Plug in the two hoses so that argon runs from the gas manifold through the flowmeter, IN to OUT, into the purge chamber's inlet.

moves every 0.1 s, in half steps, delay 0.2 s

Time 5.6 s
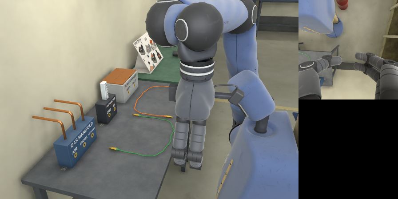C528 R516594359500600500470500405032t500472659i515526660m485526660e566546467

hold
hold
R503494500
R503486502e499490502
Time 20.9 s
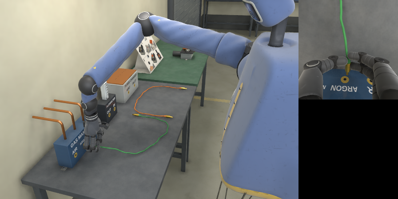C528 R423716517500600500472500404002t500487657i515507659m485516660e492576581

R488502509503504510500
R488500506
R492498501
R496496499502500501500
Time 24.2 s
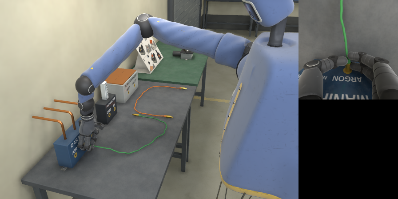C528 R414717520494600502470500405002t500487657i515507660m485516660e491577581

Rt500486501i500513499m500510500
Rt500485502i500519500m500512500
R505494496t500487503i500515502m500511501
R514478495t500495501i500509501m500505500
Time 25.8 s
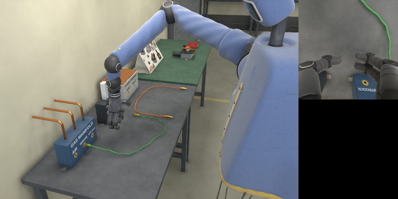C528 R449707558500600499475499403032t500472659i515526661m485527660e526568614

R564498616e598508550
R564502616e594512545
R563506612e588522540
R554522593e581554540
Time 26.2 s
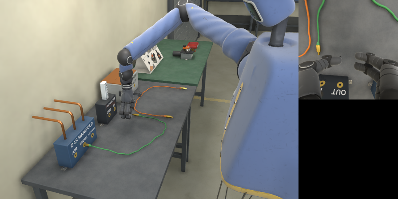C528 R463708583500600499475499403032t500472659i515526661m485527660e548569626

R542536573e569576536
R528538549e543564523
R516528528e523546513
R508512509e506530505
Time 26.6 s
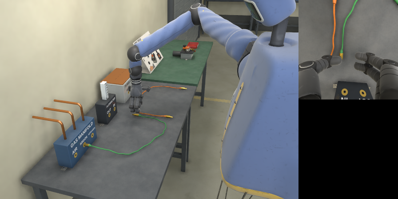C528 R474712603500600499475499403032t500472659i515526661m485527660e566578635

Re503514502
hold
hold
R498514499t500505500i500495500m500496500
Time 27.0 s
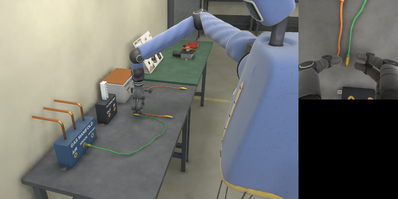C528 R476717607500600499474499403032t500472659i515526661m485527660e569584637

R497532498m500495500
R497538498t500501499i500499499m500499500
R498534499502498501500t500503498i500498498m500498499
R500524497t500501500i500499500m500498500
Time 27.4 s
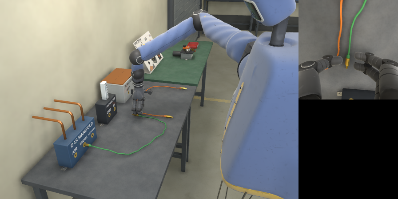C528 R475720607501600499474500403026t500475659i515523661m485524660e568586637

R501516496t500502499i500496499m500497499e499524502
R500508497t500505497i500493498m500494498e503524502
R501506498t500499500i500500501m500500501e503522502
Rt500499501i500502501m500501501e502514501
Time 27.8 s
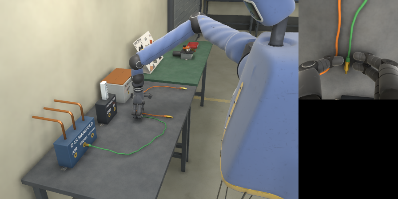C528 R475726607500600500475500403023t500477658i515522660m485522660e566589636

R501498498
hold
Rt500500501
Rt500504501i500496500m500496500
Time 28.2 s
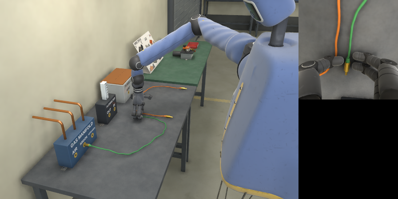C528 R475728607500600500475500403022t500477658i515521660m485521660e567592637

Rt500505500i500495500m500495500
Rt500505500
Rt500504500i500495500m500495500
Rt500503500i500495500m500495500
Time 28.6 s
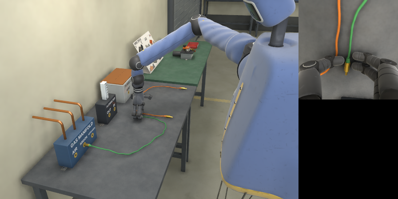C528 R475727608500600500475500403017t500479659i515519660m485519660e567592637

Rt500503500i500495500m500495500
Rt500504500i500495500m500495500
Rt500499500i500495500m500501500
Ri500495500
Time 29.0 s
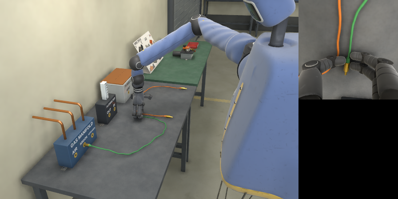C528 R475727608500600500475500403009t500482659i515513660m485514660e567592637

Ri500494499
Ri500494500
Ri500495500
Rt500504498i500498498m500497498
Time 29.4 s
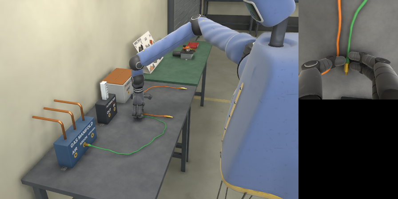C528 R475727607500600500475500403007t500482659i515509660m485515660e567592637

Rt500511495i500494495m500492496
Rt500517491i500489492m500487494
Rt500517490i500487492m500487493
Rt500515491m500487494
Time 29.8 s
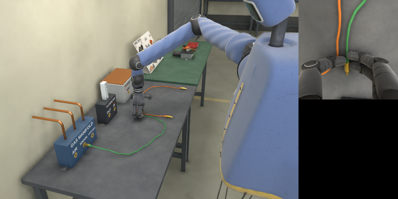C528 R475727608500600500475500403004t500483658i515506660m485514659e567592637

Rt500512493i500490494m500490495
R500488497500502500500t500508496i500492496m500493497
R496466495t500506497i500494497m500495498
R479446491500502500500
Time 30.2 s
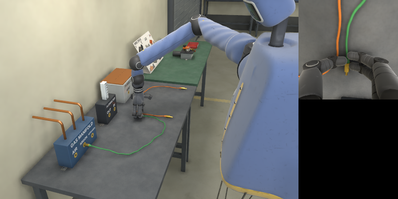C528 R475727608500600500475500403002t500485658i515506660m485513659e567592637

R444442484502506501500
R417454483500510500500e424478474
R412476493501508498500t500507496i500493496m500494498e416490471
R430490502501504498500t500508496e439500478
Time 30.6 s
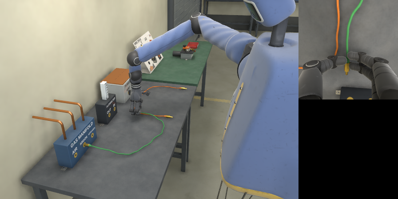C528 R469719606499600500473500404002t500485658i515506661m485513659e564589636

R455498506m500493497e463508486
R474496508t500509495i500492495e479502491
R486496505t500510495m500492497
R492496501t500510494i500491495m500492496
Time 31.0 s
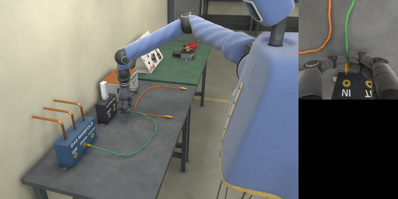C528 R455716606501600500469500405002t500485659i515506661m485513660e551587631

Rm500491496
R500498497t500511493i500490494
Rm500490495
Rt500512493i500490494
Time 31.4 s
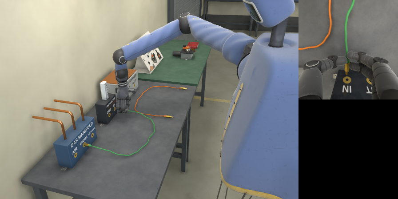C528 R452716607500600500469500405001t500485659i515506661m485513660e549587630

R498496499500500503500m500489495
R491496498t500513492i500489493
R486498499m500488494
R483498499t500514492i500488493
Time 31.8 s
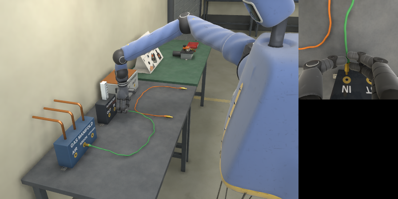C528 R451716607500600500469500405001t500485659i515505661m485513660e549587630

R486496502t500514491i500488492
R493496499500500503500
Rt500516490i500487491m500486493
hold
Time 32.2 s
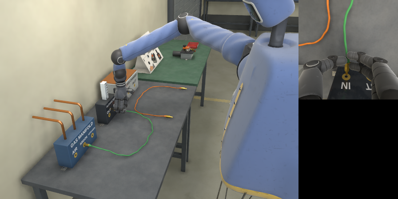C528 R448717608499600500469500405001t500486659i515505661m485513660e546587629

hold
R501496498t500517489i500486491m500485492
hold
Rt500518488i500485490m500484491
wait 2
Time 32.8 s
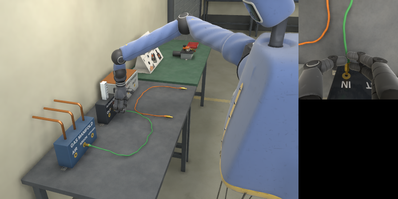C528 R448717608498600500469500405000t500486659i515504661m485513660e547587629

Rt500519487i500485489m500483491
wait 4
R498496499
R497494500
R494494501
R492496501
R490496500
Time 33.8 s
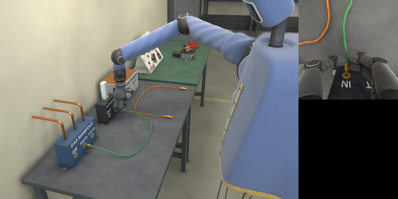C528 R447717608498600500469500405000t500486659i515504661m485513661e547587629

R490496500
R492496501
R489496501
R486496502500500500500
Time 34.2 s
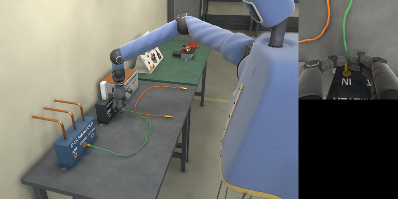C528 R446716609498600500469500405000t500486659i515504661m485513661e545588628

R486498502
R484496501
R483494502
R480496502
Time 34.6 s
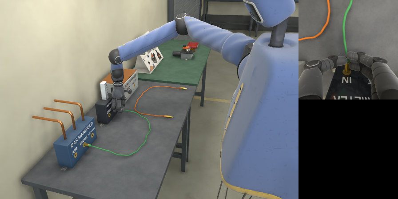C528 R444717609499600500469500405000t500486659i515505661m485513661e543588627

R478496503
hold
hold
R490496500
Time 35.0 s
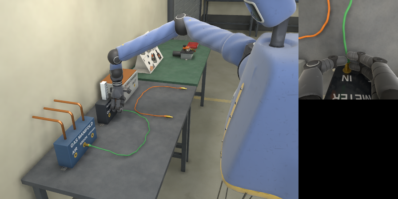C528 R443717610499600500469500405000t500486659i515504661m485513661e542588627

R500496497
R504496495
R506496495
hold
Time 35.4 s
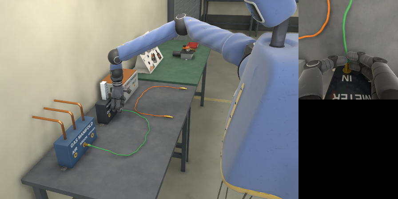C528 R443717610498600500469500405000t500486659i515504661m485513661e543588627

R505496494
hold
hold
R502496497
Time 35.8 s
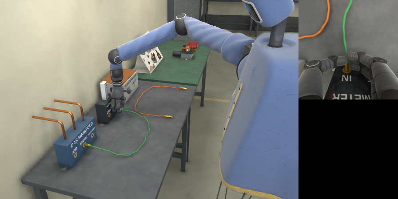C528 R443716609498600500469500405000t500486659i515504661m485513661e543588628

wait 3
R505496496i500484489
R506498495t500514491i500491492m500488493
Rt500501497i500506497m500501497
Rt500489499i500518499m500512499
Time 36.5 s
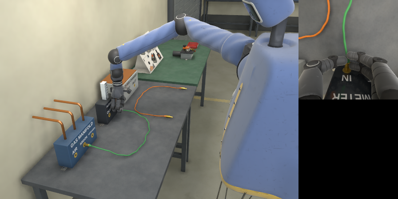C528 R443716610498600500469500405000t500486659i515504661m485513661e543588627

R506496495t500485501i500519499m500514500
R506492495t500484502i500519501m500514501
R515476494500498500500t500493501i500510501m500506501
R530458491501492498500i500504500
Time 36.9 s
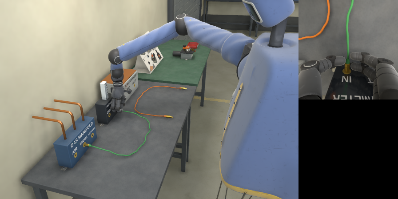C528 R444716609498600500469500405018t500478658i515518660m485521659e544588628

R559450485500468497500t500501499
R586458483500442497500e561476522
R587474486500422497500e564476522
R573488491500412497500e551486516
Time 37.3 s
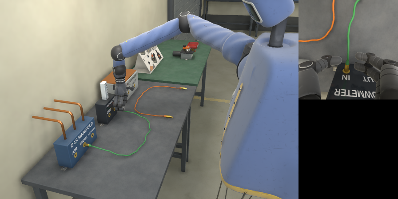C528 R450710608499600500478500402033t500471659i515527660m485527660e550585630

R561498494500410497500e543490513
R558500494500410497500
R557498491501410498500
R559496493500410500500
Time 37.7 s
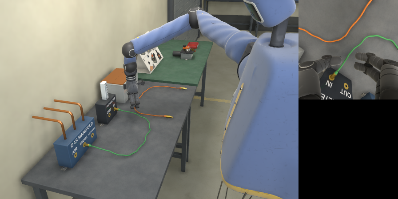C528 R466707606500600500538500408033t500472659i515527660m485527660e563580634

R561498494498410499500e547494511
R561498494500410497500
R557496491501410498500
R558498494500410500500
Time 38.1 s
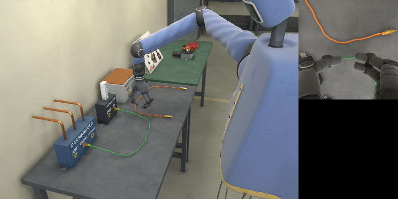C528 R479707605500600500587500450033t500472659i515527660m485527660e573579637

R559498493500410500500e549502508
R559498493501410498500
R557496491501408498500e557524511
R559498493498410499500e563536511
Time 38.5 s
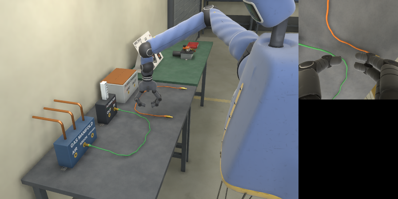C528 R491707604500600500599500514033t500472659i515527660m485527660e584579639

R562502495498410499500e562528508
R561506494501412498500e558520507
R562522492501426498500e552524505
R560538491501442498500e552534505
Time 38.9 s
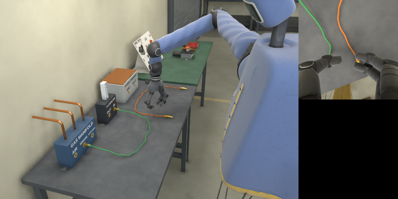C528 R503708603500600500569500572033t500472659i515527660m485527660e596584641

R548538494500464500500e546542503
R532528497500480500500
R518514496
R505502496
